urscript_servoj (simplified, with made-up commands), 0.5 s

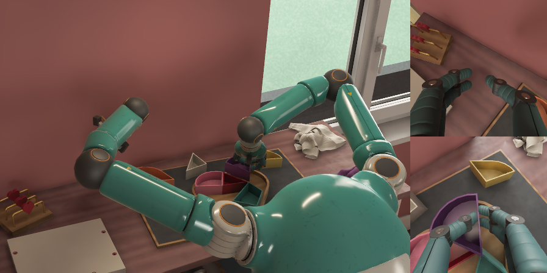R joints 145 49 -92 120 -96 101 46, 499 -90 85, 44 -35 -83, -60 -80 2, 0, tips 0 -8 144, 12 6 146, -12 7 146. L joints 142 82 -97 101 -103 87 -13, 636 342 123, 38 35 -86, 50 -86 -13, 22, tips 0 20 145, 12 -19 147, -12 -19 147. Torso joints 226. Base. Camera -900 895 1211, 74 -43 -52, -48 -87 5
right: servoj([2.5359, 0.8509, -1.6013, 2.0922, -1.6771, 1.7615, 0.7950])
right: rq_move(255)
right: set_thumb([0.000, -0.008, 0.144])
right: set_index([0.012, 0.006, 0.146])
right: set_middle([-0.012, 0.007, 0.146])
left: servoj([2.4868, 1.4238, -1.6894, 1.7576, -1.7939, 1.5166, -0.2287])
left: rq_move(211)
left: set_thumb([0.000, 0.020, 0.145])
left: set_index([0.012, -0.019, 0.147])
left: set_middle([-0.012, -0.019, 0.147])
set_torso([0.226])
set_base([0.000, 0.000, 0.0000])

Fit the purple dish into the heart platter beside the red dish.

right: servoj([2.5045, 0.8241, -1.6182, 2.1003, -1.7107, 1.7501, 0.8318])
right: rq_move(254)
right: set_thumb([0.000, 0.016, 0.131])
right: set_index([0.012, -0.013, 0.136])
right: set_middle([-0.012, -0.012, 0.137])
left: set_middle([-0.012, -0.019, 0.146])
